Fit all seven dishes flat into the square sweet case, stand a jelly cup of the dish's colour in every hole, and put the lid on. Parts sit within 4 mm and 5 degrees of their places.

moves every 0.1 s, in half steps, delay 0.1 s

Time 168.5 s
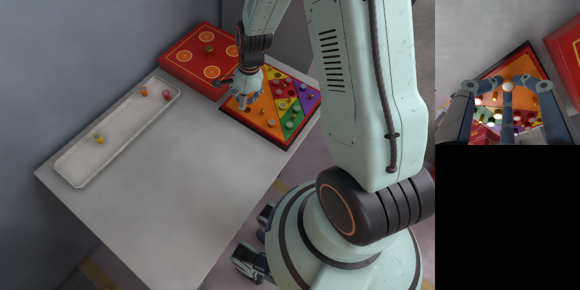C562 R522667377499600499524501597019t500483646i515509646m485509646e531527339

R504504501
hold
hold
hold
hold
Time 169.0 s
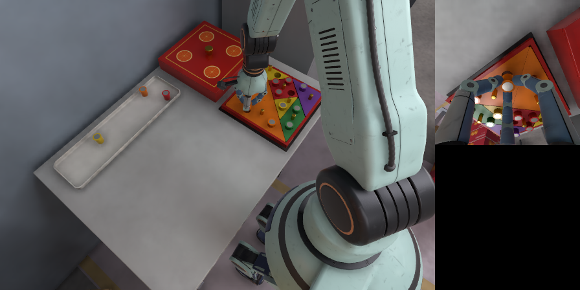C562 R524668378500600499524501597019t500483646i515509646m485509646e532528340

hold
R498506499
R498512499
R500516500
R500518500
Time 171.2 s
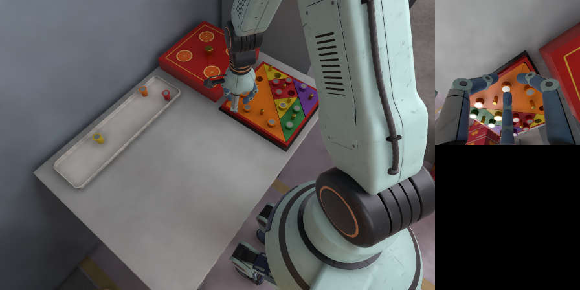C562 R512663375500600500524500597037t500474646i523514647m477513646e528525336

R389496475t500502500i496497499m504498499
R392500475t500500501i501500501m499501501
R390500474
R389498475
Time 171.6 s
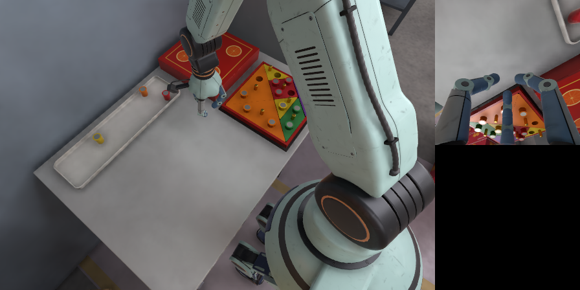C562 R488663370501600500524500597032t500475647i520512646m480512646e517527331

R391500476
R391500476
R392500475
R390500474
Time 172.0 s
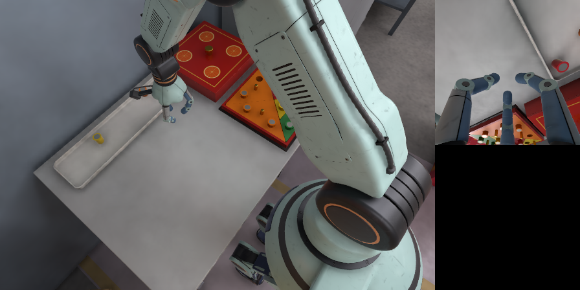C562 R464662365501600500524500597033t500475647i521512647m479512647e506532327

R390500474
R389500475
R389500475
R391500476
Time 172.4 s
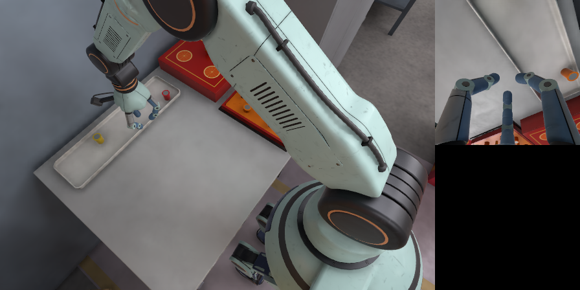C562 R440662359501600499524500597033t500475647i521512647m479512647e495540324

R392502475
R392506475
R396516475
R407526478
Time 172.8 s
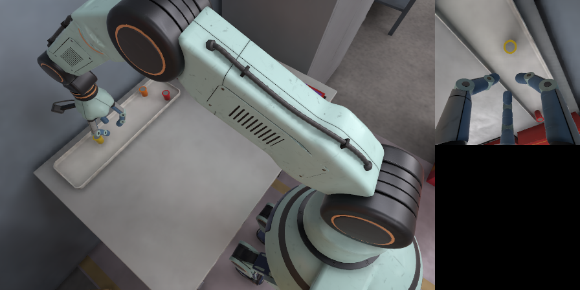C562 R416663354501600499524500597033t500475647i521512647m479512647e484554321

R438534486
R471534496
R491520498
R498506499
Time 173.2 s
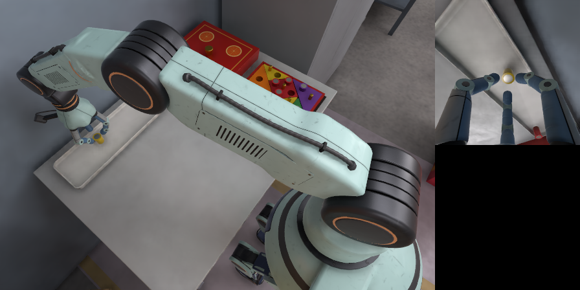C562 R405670351501600499524500597033t500475647i521512647m479512647e476569319

hold
hold
hold
R499506502
R499512502
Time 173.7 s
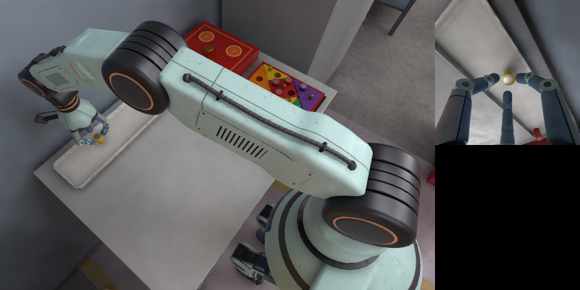C562 R405670351500600500524500597033t500475647i521512647m479512647e476570319

R500518503
R500520503t500502499i498499499m501499499
R500516500t500501500i499499500m501499500
R500510500t500506500i496497500m504497500
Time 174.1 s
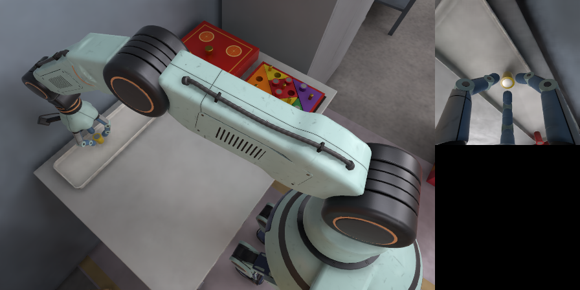C562 R405674351500600500524500597033t500476647i521512647m479512647e475572320

Rt500505500i496498500m508495500
R500502500t500506500i495498500m504498500
Rt500505500i495498500
Rt500503498i496498498m504498498
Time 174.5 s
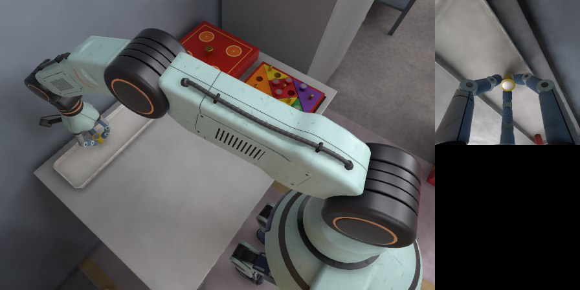C562 R405675351500600500524500597023t500481647i518510647m483509647e475573320

R500484500t500506496i492495495m509495495
R504466501t500507496i490493494m512493494
R523448509t500506498i493495496m509495496
R547438520500498500500t500505498
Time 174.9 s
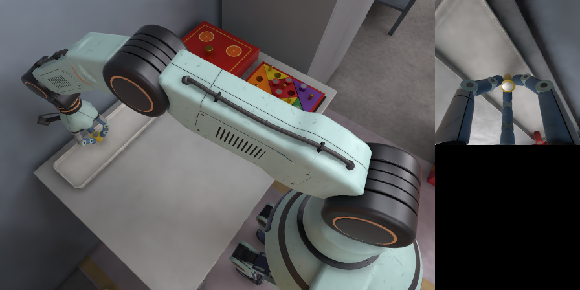C562 R405672351500600500523500597020t500483646i516509646m485509646e476570319

R572450534500496500500t500506497i492496496
R591472542500492500500t500507497i491496496m509495496
R599490544498490499500
R599496544498490499500t500507497i490495496m510494495
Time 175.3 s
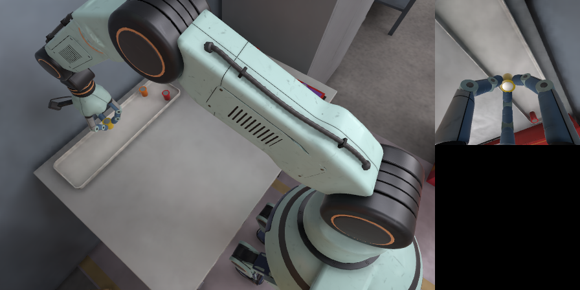C562 R420662358499600500520500598020t500483646i516509646m485509646e485553322

R599500544501490498500t500508497i489494495m511493494
R599500544501488498500
R599500544500488497500
R599500544498488499500
